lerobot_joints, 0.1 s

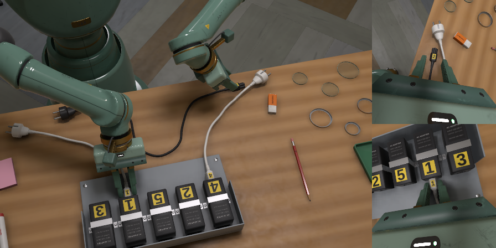R joints 95 2 -99 49 -141 74 49, 728 -60 828, 53 -10 -84, -20 -98 -1, 20. L joints 93 37 -94 94 115 -143 17, 543 302 848, 6 60 -80, 100 -9 0, 38. Torso joints 234. Camera 1150 -121 1768, -48 24 -84, 41 91 2
{"right_j1.pos": 94.7, "right_j2.pos": 2.5, "right_j3.pos": -99.2, "right_j4.pos": 49.3, "right_j5.pos": -141.5, "right_j6.pos": 74.0, "right_j7.pos": 49.1, "right_grip.pos": 18, "left_j1.pos": 93.1, "left_j2.pos": 36.7, "left_j3.pos": -94.4, "left_j4.pos": 94.4, "left_j5.pos": 114.9, "left_j6.pos": -142.5, "left_j7.pos": 17.2, "left_grip.pos": 35, "t1.pos": 234.0}

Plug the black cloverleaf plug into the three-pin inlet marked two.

{"right_j1.pos": 94.0, "right_j2.pos": 1.3, "right_j3.pos": -98.8, "right_j4.pos": 45.6, "right_j5.pos": -141.4, "right_j6.pos": 71.9, "right_j7.pos": 48.0, "right_grip.pos": 0, "left_j1.pos": 92.8, "left_j2.pos": 36.4, "left_j3.pos": -94.2, "left_j4.pos": 93.8, "left_j5.pos": 114.7, "left_j6.pos": -142.4, "left_j7.pos": 16.7, "left_grip.pos": 35, "t1.pos": 233.8}
